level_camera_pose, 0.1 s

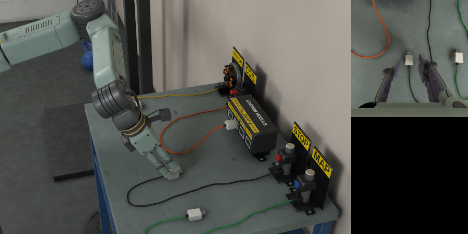R -19 827 939, 48 87 15, 30 0 -95, 44. Camera 883, 0 59 81, 100 0 0
R495707485548587515530500405044

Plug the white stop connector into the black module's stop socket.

hold
